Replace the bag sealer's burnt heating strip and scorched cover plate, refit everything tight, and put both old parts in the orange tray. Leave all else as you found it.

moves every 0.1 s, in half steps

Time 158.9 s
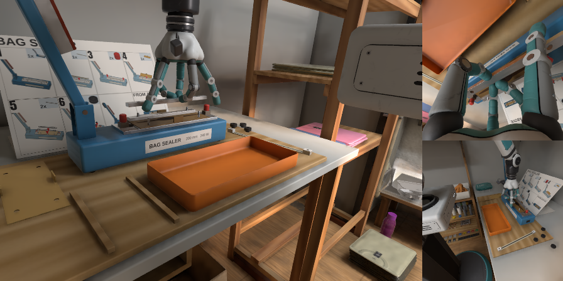C519 R482530395500600500438500578013t500484632i595469643m507512632r493512632l410471645e545396360

R489516394500510500500m497485490r503486490
R490520389498510500500
R490520389499510502500
R490520389499510502500
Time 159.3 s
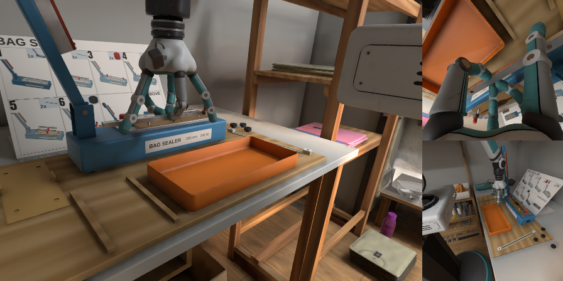C519 R480535372500600500444499583013t500484632i595469643m507512633r493512632l410471645e543394350

R491520389498510500500
R491520389498510500500
R490520391498510500500t500516487m498485489r502486490
R490520391498510500500
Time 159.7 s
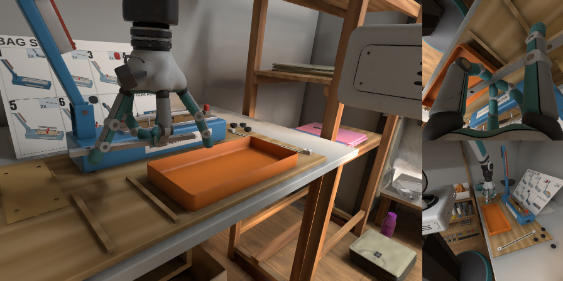C519 R477540348500600500451500587013t500484632i595469643m507512633r493512632l410471645e539395340

R491522395500510500500
R492534407500510500500
R492546426498508500500
R496558451m499485489r501485490
